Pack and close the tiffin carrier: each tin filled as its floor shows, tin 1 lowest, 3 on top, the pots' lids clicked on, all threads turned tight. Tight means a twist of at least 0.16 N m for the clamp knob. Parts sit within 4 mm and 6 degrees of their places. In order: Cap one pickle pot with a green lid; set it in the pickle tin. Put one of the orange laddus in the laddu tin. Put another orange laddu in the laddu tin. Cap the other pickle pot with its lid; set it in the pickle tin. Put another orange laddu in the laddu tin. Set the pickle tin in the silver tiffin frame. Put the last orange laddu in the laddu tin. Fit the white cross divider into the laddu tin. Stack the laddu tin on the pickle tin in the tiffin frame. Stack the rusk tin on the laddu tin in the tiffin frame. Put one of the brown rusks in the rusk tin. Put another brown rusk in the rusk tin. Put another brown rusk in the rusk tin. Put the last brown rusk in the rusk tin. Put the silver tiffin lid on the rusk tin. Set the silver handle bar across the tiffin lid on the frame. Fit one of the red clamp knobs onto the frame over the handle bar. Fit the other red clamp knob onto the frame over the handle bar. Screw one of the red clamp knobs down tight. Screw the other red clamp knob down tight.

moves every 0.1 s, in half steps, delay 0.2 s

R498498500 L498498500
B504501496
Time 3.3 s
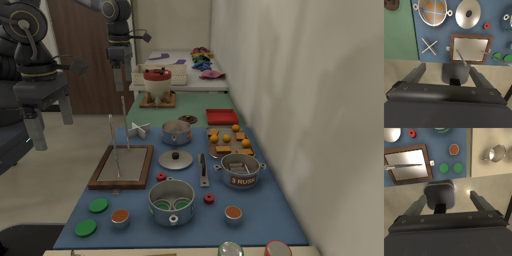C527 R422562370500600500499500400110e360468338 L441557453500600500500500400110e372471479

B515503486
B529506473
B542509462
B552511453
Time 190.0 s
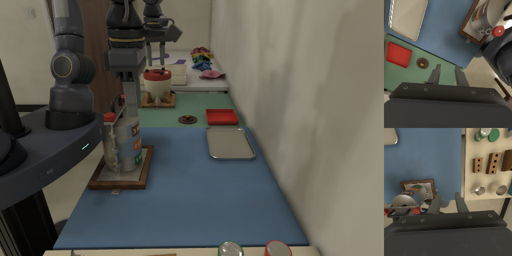C527 R469545367500600500503500400034e394466351 L465546477500600500408500460035e390466488

hold
hold
hold
hold
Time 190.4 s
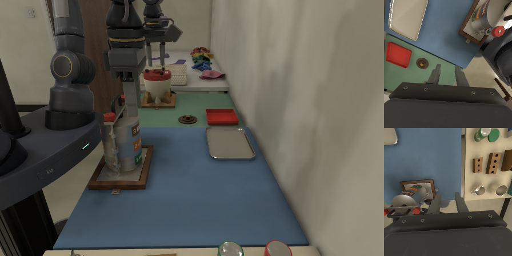C527 R469545367500600500503500400034e394466351 L465546477500600500408500460035e391466488

hold
hold
hold
hold
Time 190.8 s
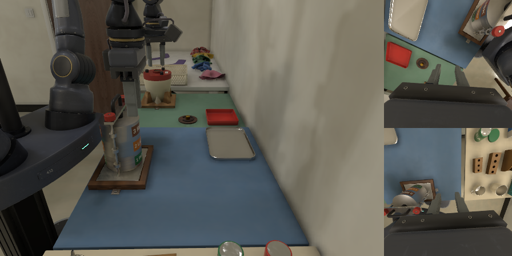C527 R469545367500600500503500400034e394466351 L465546477500600500408500460035e391466488

hold
hold
hold
hold
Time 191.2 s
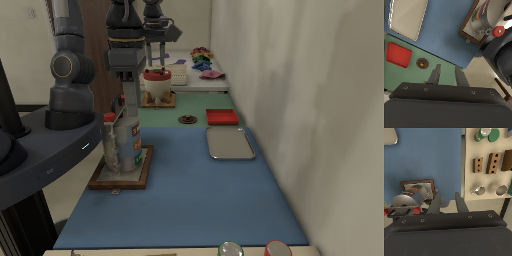C527 R469545367500600500503500400034e394466351 L465546477500600500408500460035e391466488

done
